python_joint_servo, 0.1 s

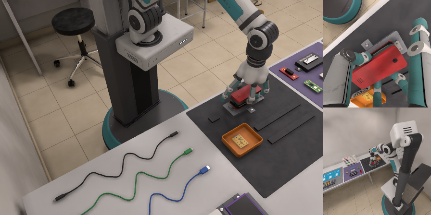R joints -1 20 100 0 59 13, 589 13 59, 1 0 -100, 98 -20 1, 48, tips 0 -32 146, 100 -32 140, 19 26 146, -18 26 146, -89 -29 145. Torso joints 536. Base. Camera 884 -683 811, -48 44 -76, 70 71 -3
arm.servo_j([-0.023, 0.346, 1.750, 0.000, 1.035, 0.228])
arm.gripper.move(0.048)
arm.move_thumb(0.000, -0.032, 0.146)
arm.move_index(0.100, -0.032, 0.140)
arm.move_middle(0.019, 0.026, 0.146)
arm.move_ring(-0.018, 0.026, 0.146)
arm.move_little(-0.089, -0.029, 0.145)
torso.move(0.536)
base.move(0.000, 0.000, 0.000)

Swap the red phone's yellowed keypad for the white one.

arm.servo_j([-0.023, 0.347, 1.749, -0.001, 1.038, 0.228])
arm.gripper.move(0.033)
arm.move_thumb(0.000, -0.011, 0.136)
arm.move_index(0.100, -0.033, 0.140)
arm.move_middle(0.011, 0.009, 0.139)
arm.move_ring(-0.012, 0.009, 0.139)
arm.move_little(-0.089, -0.029, 0.146)
